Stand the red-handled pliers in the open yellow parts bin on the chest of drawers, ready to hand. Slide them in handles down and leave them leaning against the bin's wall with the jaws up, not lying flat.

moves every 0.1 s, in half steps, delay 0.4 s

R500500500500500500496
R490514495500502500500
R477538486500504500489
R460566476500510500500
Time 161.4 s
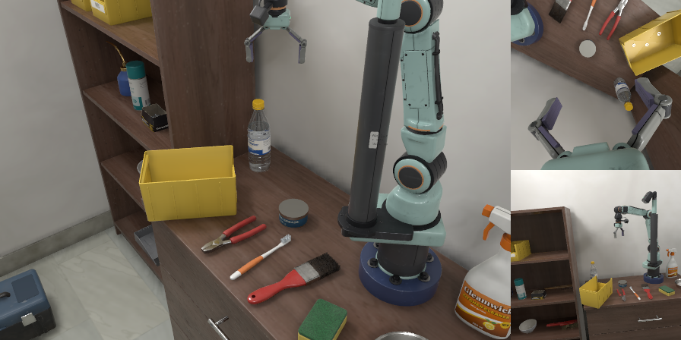C536 R508597479500600500401500512092e562561442

R448586472500518500492
R442598468500526500500
R439604468500532500493
R440604465500534500500
R440606465500536500493
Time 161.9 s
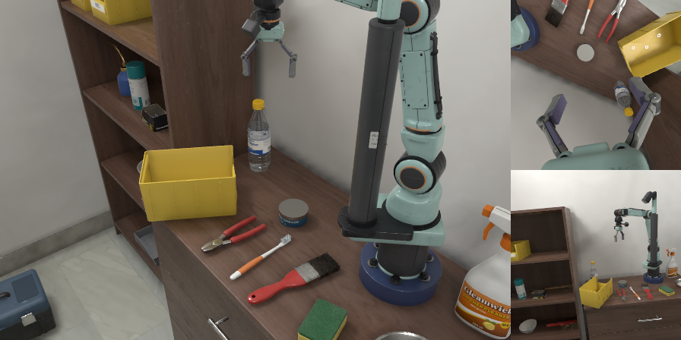C536 R502607476500600500401500517076e560561441

R441606467500534500500
R442606468501534501493
R444608470501534501500
R444608470501536501493
R445610469500536500500
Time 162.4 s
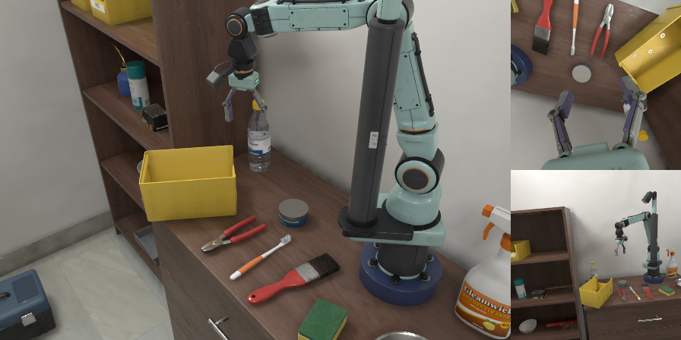C536 R489629469501600500409501541063e550564444

R446610470499536501500
R449612473499534501500
R452612473501534501500
R457614476501530501500
R462616478501524501500
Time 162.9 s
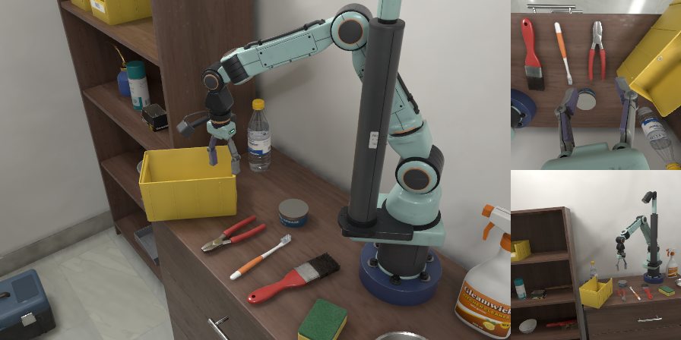C536 R477653462501600500423501564050e536572448

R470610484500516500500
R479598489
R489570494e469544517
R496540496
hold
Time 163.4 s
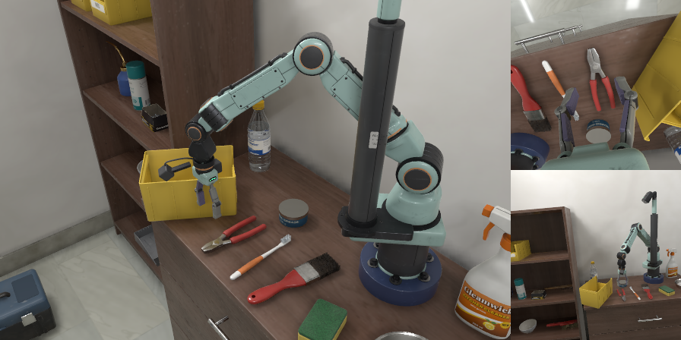C536 R468678457501600500438500578050e521586451

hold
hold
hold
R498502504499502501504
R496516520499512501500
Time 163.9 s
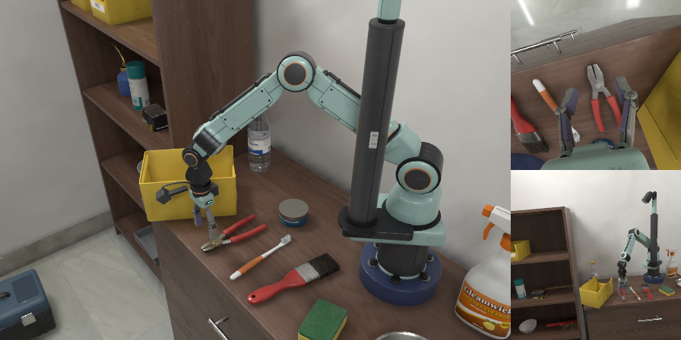C536 R467687456501600500438500579050e516592453

R492534536500522503507
R492552539501528501500
R495560531500526500500
R498556518500518500500
R498544510
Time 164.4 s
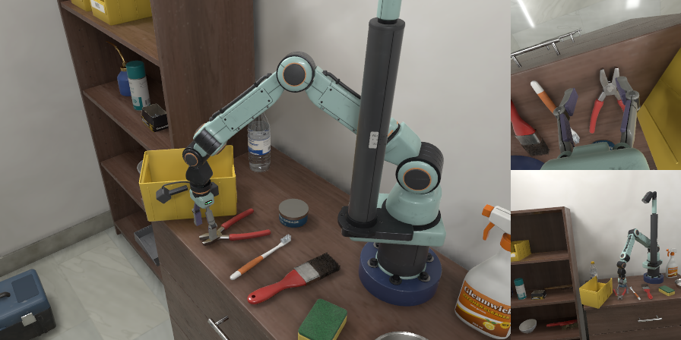C536 R466689458500600499443500582057e516594455

R498528504
hold
hold
R500500500500500500460
R501500499500500500460
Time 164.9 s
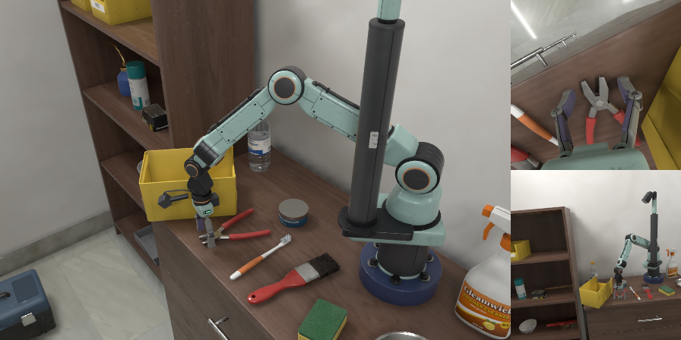C536 R465700463500600500454500589057e513602459

R501500499500500500460
R500500500500500500460
R500498500500500500462
hold
R500500500
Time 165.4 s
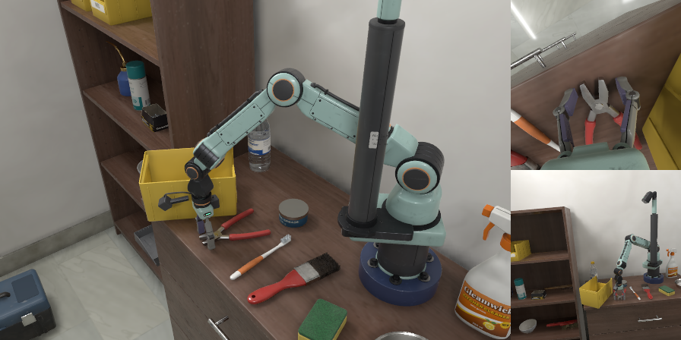C536 R465700463500600500454500589038e512602459

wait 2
R501472501
R504442502
R511410506
R519394510
R530388516
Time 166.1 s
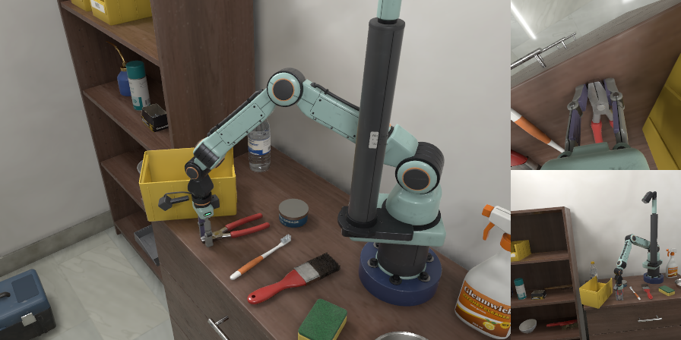C536 R465700463500600500454500589024e513601459

R540390521
R552396526
R561402529
R570410534
R576418537
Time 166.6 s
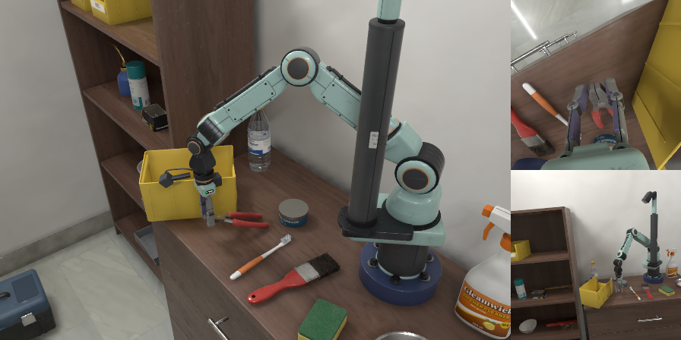C536 R469681465499600500454500589025e523586458

R574432538
R566446532
R544468522
hold
hold
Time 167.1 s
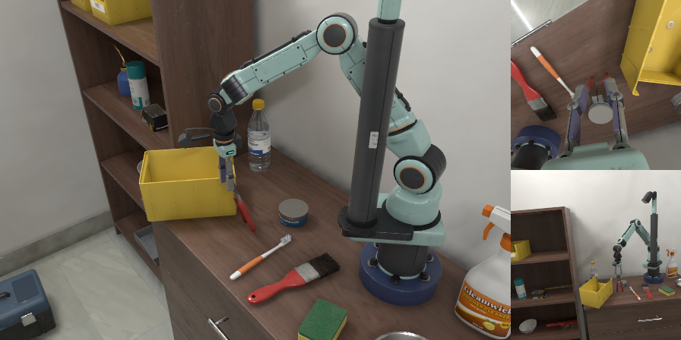C536 R483661472499600500454500589025e539573457

hold
R500498500
hold
R504486510500496500500
R508466527500490500500
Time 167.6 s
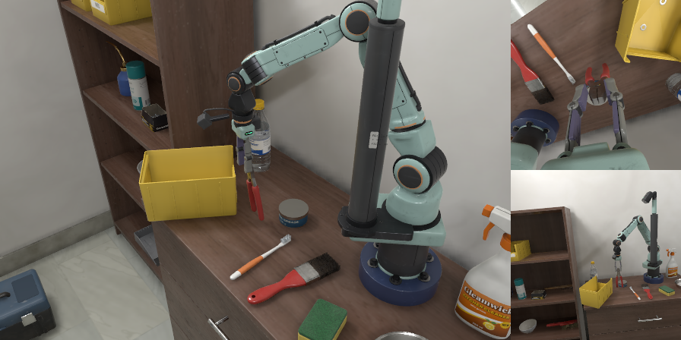C536 R490656475500600500454500589024e544570456

R509442546501476499500
R502426560503456497500
R492420560504438499500
R480420556504428499500
R465426545504426499500
R450432534506424498500
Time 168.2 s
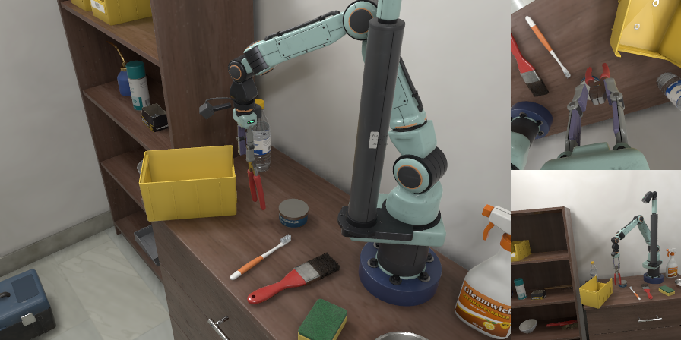C536 R491648482500600500443500582024e546569455

R435450518507424499500
R422476500506424500500
R423514488506426500500
R433552482506428500500
R451584482504440502500
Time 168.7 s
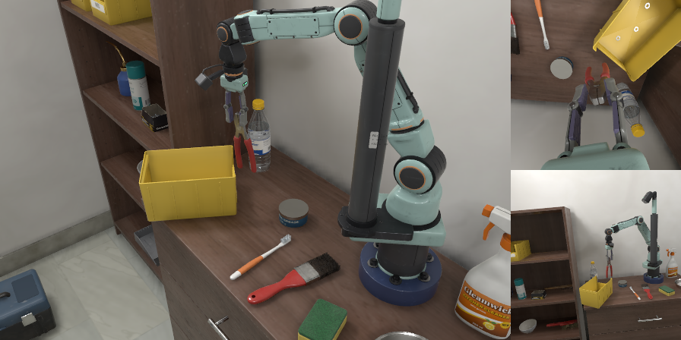C536 R483632491500600504408498540024e540571454

R470602484503460500500
R485604489501480501500e473522503
R495596494e476522503
R497580497
R500564500500500500500
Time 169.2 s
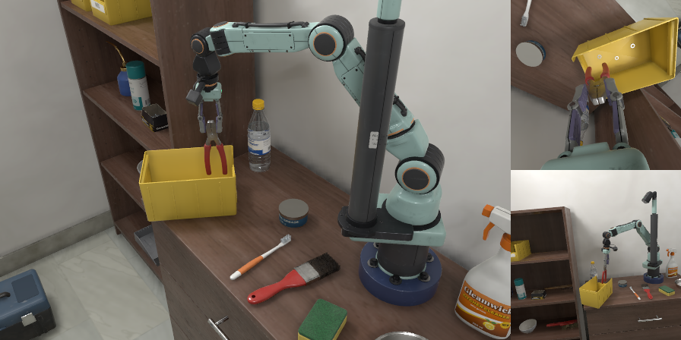C536 R470643488497600507400497493024e530578454

R500544500
hold
hold
R500500500
hold
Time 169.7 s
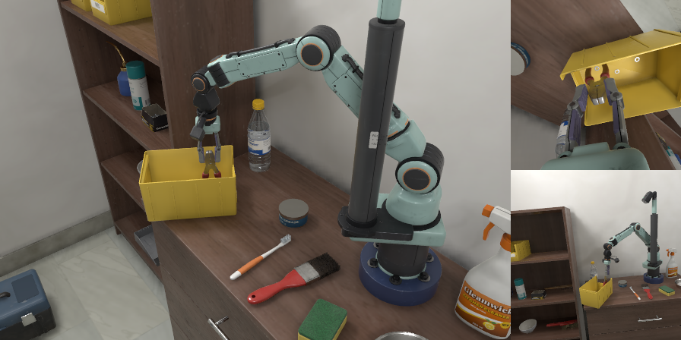C536 R469660487496600507401497490024e526582455

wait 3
Re505500509
R500500500
R500506500
R500510500
R500514500
R500512500
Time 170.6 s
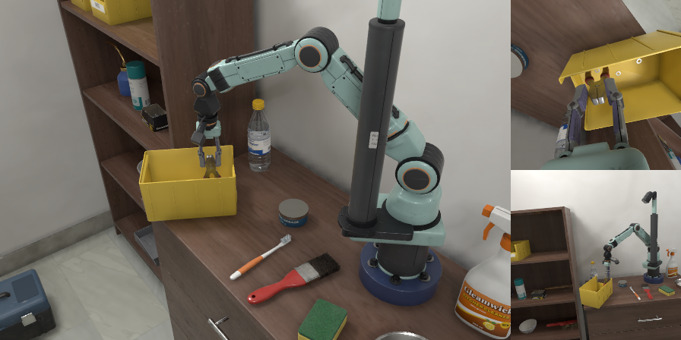C536 R469661487496600507401497490024e526583456

R500498500
hold
hold
hold
hold
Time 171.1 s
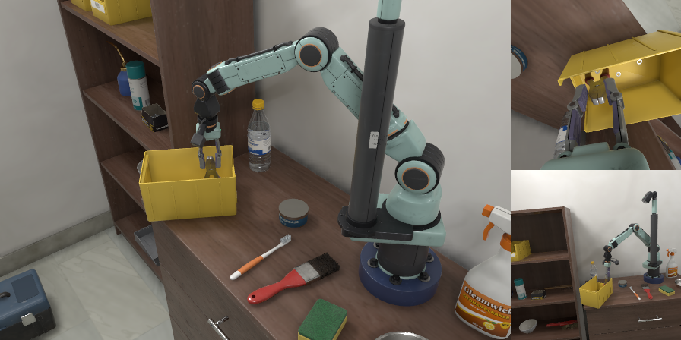C536 R469663487496600507401497490024e525583456

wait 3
Re504500510
R500500497503500500500
R501504483513500502500
R502508472520500501500
R503508470521498503500
R504508478517498501500
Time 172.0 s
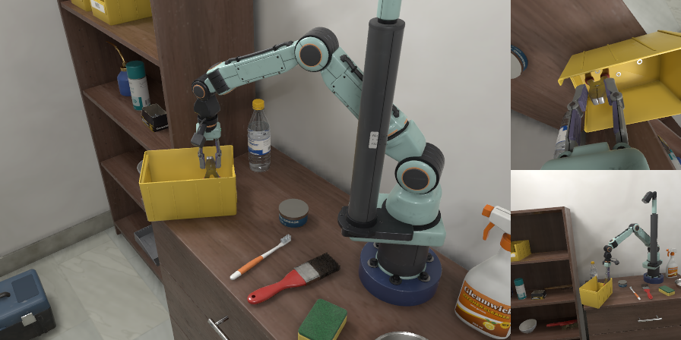C536 R469663487496600507401497490024e526583458

R502504487
hold
hold
R500500500500500500526
hold
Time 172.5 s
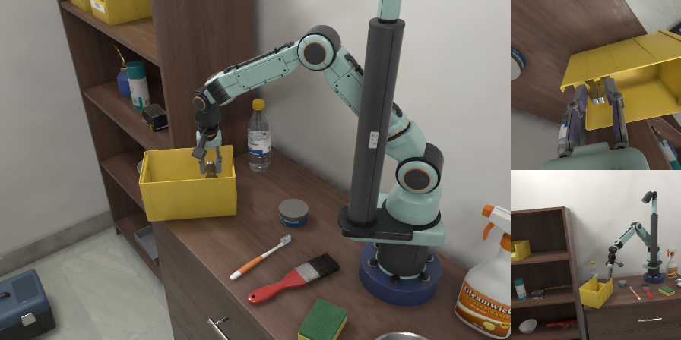C536 R469664482495598519401497488024e526580451

hold
hold
hold
R500486497
R500464494
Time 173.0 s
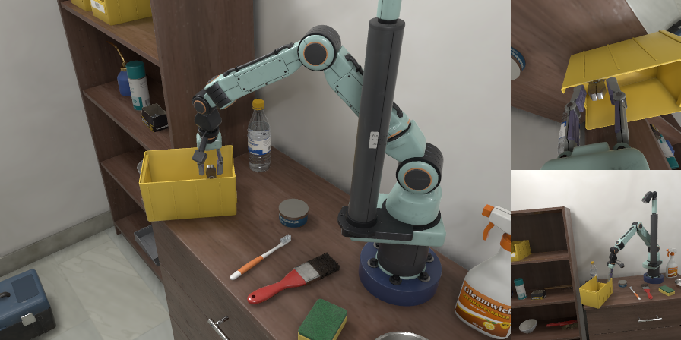C536 R469664482494598520401497488045e526580451

R502438493
R502420493
R502410493e529476490
R500406492e526478493
R503414492499502499500e521484497
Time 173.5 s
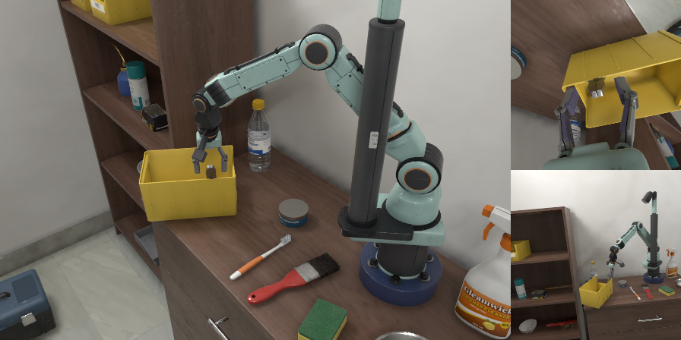C536 R469661481494598520401497488050e528578450

R503424492e514488495
R502448493
R500472497500500500500
hold
hold
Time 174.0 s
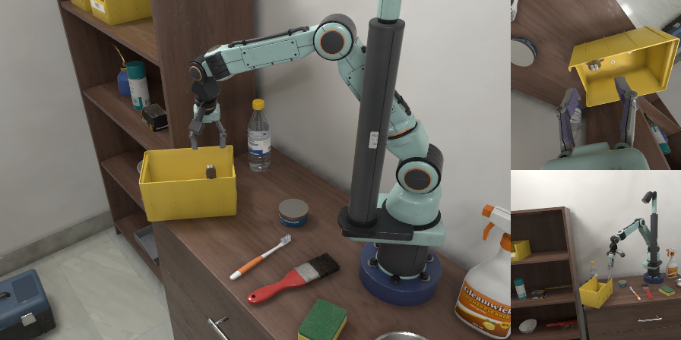C536 R470642480495598520401497489050e533574448

hold
hold
hold
hold
hold
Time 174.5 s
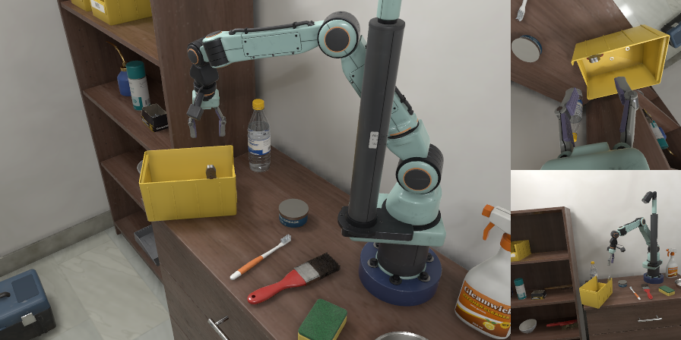C536 R470637479495598520401497489050e534573448

hold
hold
hold
hold
hold
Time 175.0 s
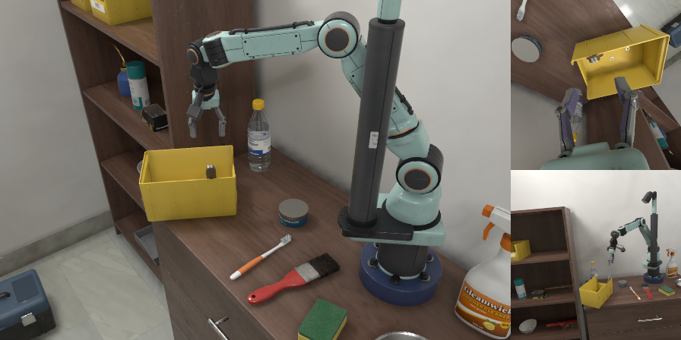C536 R470637479495598520401497489050e534573448

done
